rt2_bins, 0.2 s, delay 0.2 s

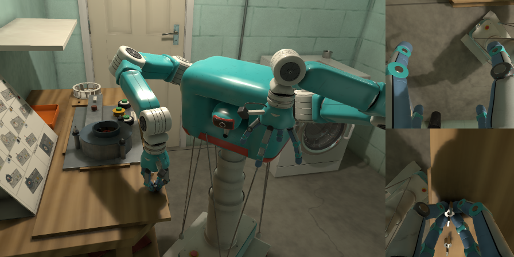R 504 -22 25, 1 -1 -100, 11 -99 1, 9, tips 0 -11 123, 12 0 123, 0 11 123, -12 0 123. L 395 261 209, 0 0 -100, 0 -100 0, 126, tips 0 73 123, 73 0 123, 0 -73 123, -73 0 123. Base. Camera 1054 435 603, -75 -46 -47, -55 83 6

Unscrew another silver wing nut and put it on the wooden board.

0 128 128 128 128 128 128 243 128 124 129 133 128 130 128 134 131 123 128 130 128 128 128 128 128 128 0 128 128 128 128 128 128 128 128 128 128 128 128 128 128 128
